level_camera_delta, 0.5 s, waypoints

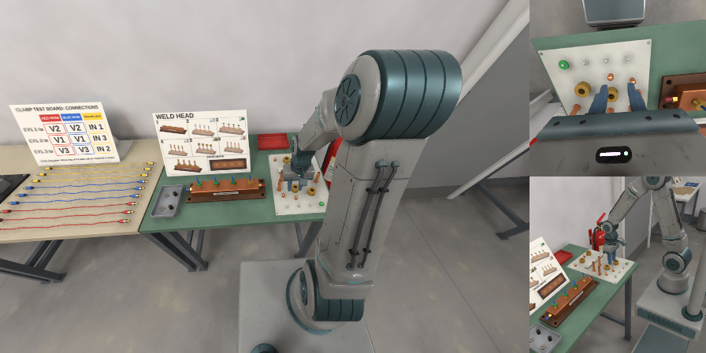R 124 586 438, 0 100 0, -100 0 -7, 34. Base. Head -2 50. Camera 678, 0 76 65, 100 0 0

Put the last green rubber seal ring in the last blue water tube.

R608539477500500500500 B500500500 E501500
